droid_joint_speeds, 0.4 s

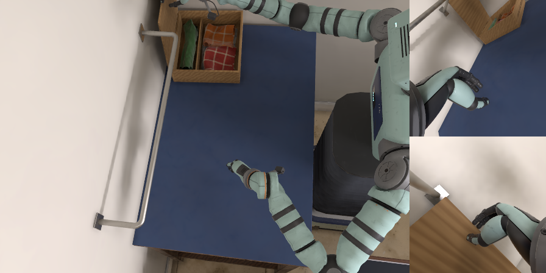R joints 67 35 -3 66 36 -44 20, 786 -303 370, 76 3 -65, 65 3 76, 22, tips 13 22 104, 19 56 105, 4 57 105. L joints 42 65 -37 119 73 -63 40, 500 191 122, 11 -8 -99, -81 57 -14, 24, tips 13 -21 105, 18 -58 105, 3 -58 105. Torso joints 227. Base. Camera 455 568 1364, 13 -37 -92, -99 -13 -9

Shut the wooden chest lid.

[-0.11, 0.01, 0.04, 0.19, -0.01, -0.11, 0.08, 0.75, 0.000, 0.000, 0.000, -0.003, 0.001, 0.001, 0.000, -0.003, -0.001, 0.00, 0.00, 0.00, 0.00, 0.00, 0.00, 0.00, 0.70, 0.000, 0.000, 0.000, 0.000, 0.000, 0.000, 0.000, 0.000, 0.000, 0.000, 0.000, 0.000, 0.000]
